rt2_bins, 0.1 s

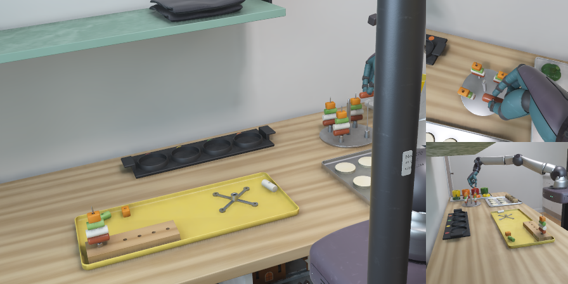R 676 -305 973, -19 45 -87, 96 -12 -27, 2, tips 16 35 124, 16 60 126, 7 44 69, -10 41 61, -22 40 55. Base. Camera -553 526 1498, 87 -26 -41, -32 -94 -9

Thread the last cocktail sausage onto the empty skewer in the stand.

0 128 128 128 128 128 128 255 128 128 128 128 129 128 128 128 128 128 128 128 128 128 128 128 128 128
